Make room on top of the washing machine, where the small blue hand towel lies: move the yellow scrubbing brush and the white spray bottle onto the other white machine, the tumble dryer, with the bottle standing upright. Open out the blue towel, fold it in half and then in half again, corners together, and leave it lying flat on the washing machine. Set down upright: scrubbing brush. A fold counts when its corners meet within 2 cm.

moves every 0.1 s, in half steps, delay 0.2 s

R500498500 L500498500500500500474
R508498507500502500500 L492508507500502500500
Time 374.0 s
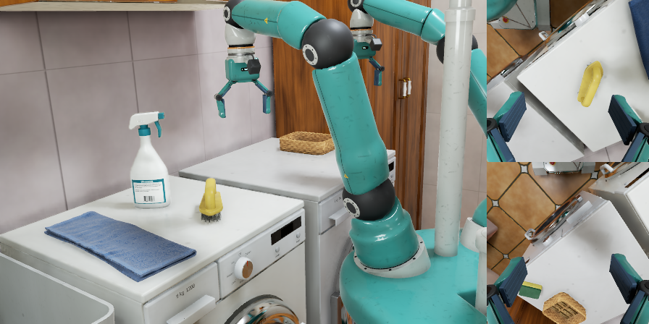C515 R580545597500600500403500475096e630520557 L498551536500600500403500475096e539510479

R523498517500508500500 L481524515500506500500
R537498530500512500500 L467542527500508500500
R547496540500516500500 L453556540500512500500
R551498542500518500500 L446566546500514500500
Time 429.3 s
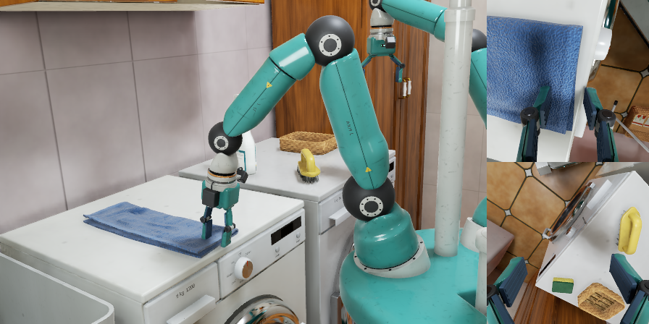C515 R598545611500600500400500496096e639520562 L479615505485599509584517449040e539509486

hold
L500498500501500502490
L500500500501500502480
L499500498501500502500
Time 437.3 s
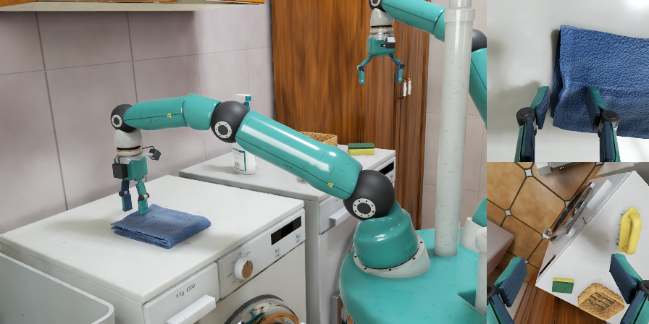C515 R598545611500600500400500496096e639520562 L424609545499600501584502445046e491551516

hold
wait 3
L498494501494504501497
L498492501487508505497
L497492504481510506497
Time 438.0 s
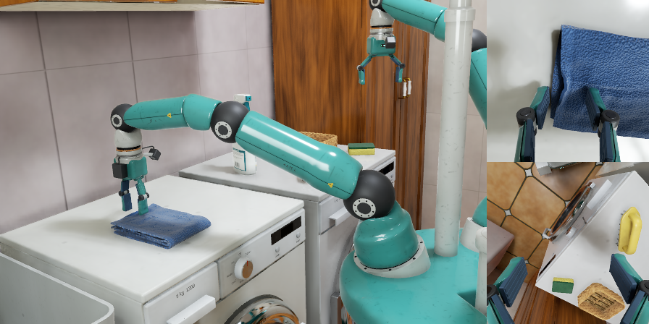C515 R598545611500600500400500496096e639520562 L424608545498600499583501444046e491551517

L498492505473514506497
L497492504470516508500
L496492505470516508500
L497492504470514508500
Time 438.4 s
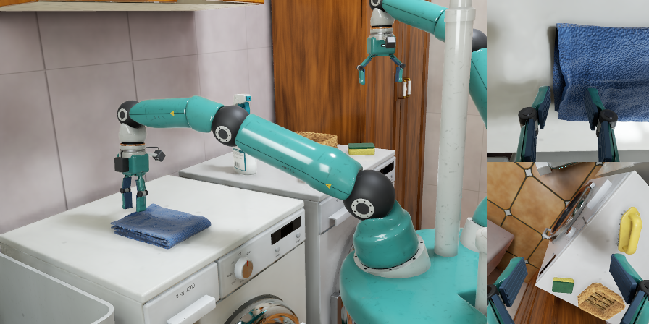C515 R598545611500600500400500496096e639520562 L423607546492598481577494437043e491555523

L497496504470516508500
L497498504470516508500
L497498504470516508500
L497498504472514507500
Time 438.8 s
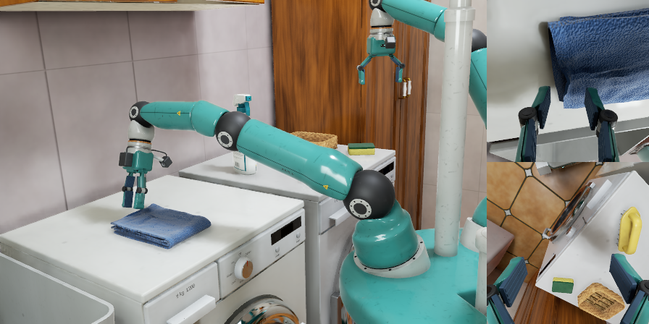C515 R598545611500600500400500496096e639520562 L423606547483591461570483430043e493559531

L497500504476512506500
L499508503484508504500
L500518500492504502500
L500524500496502500500
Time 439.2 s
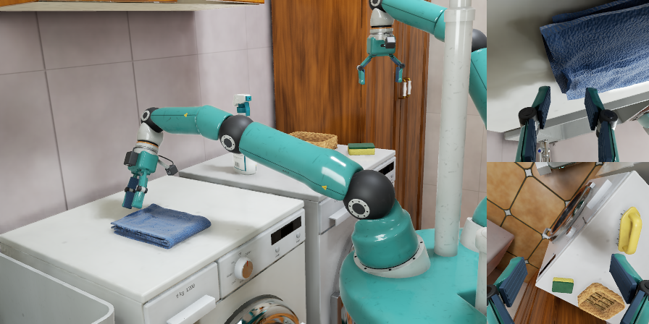C515 R598545611500600500400500496096e639520562 L422607548475582448564474428043e494562536

L499522498
L499514498
hold
hold
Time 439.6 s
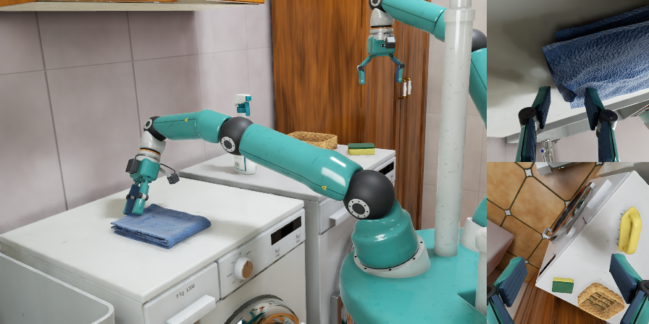C515 R598545611500600500400500496096e639520562 L422612548475580446564472428043e494563536

L502496499
hold
hold
L501500497
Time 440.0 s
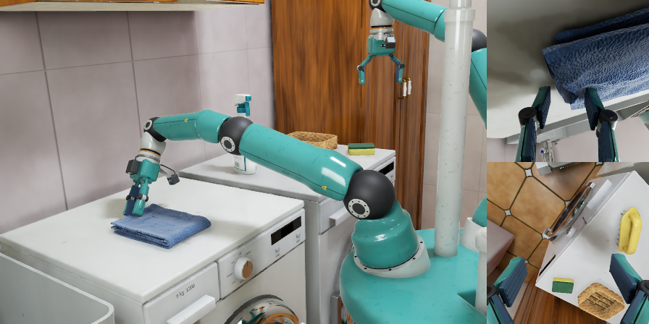C515 R598545611500600500400500496096e639520562 L422612548475581446564472428043e494562536

L501504497500500500492
L503500496
L504496495501500502483
L508492493
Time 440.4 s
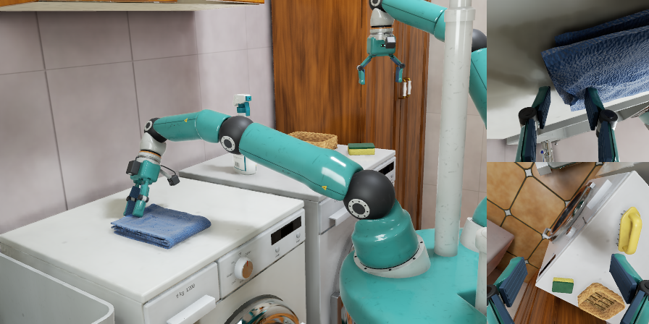C515 R598545611500600500400500496096e639520562 L422613548475580446564472428041e494562535

L507492492500500500490
L507492492500500500490
L507490492500500500490
L507490492502500499492
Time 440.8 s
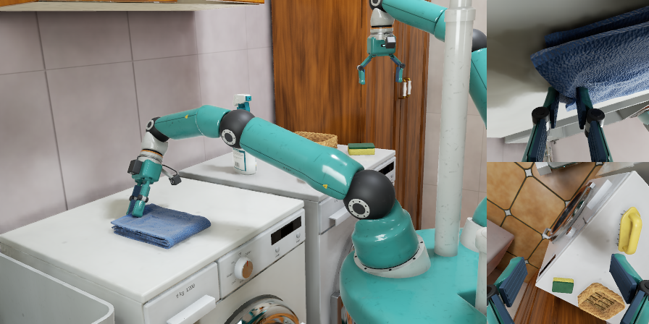C515 R598545611500600500400500496096e639520562 L424612546474580446564473428016e495557533

L507494492502500499494
hold
L503496496
hold
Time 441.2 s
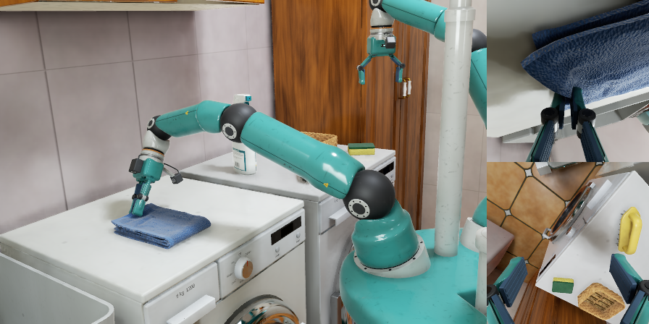C515 R598545611500600500400500496096e639520562 L425611545475581447564473428006e495554531

L501492497
L506476494
L511462491
L515458489
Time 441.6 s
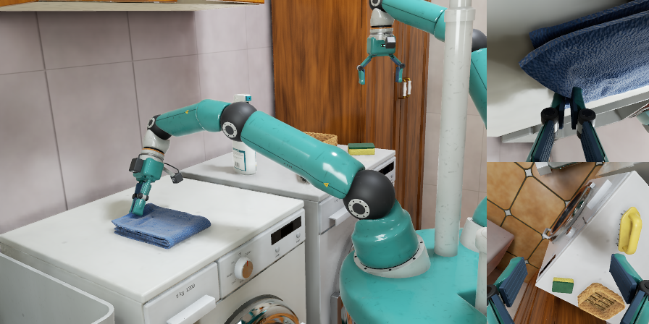C515 R598545611500600500400500496096e639520562 L425609544475581447564473428006e496552530

L513462490
L506476494
hold
hold
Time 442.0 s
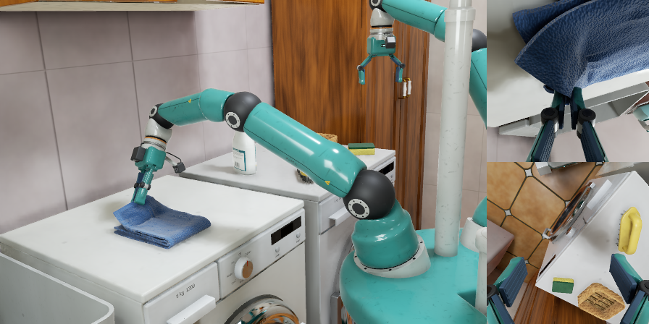C515 R598545611500600500400500496096e639520562 L428602543474581447564473428006e498547528

hold
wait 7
L511480491
L521462484
L530442476
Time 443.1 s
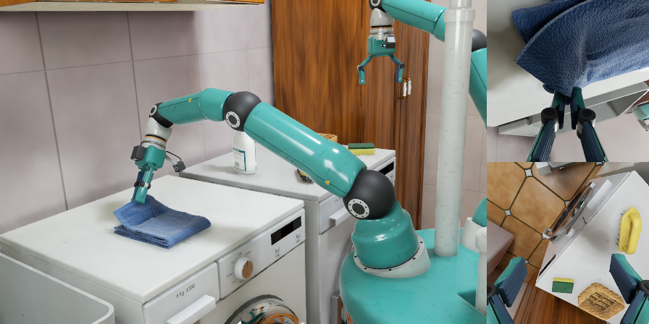C515 R598545611500600500400500496096e639520562 L428602543475581447564473428006e499545527

L536432471
L542428465501500497500
L548430462503498496500
L551434460503498496500
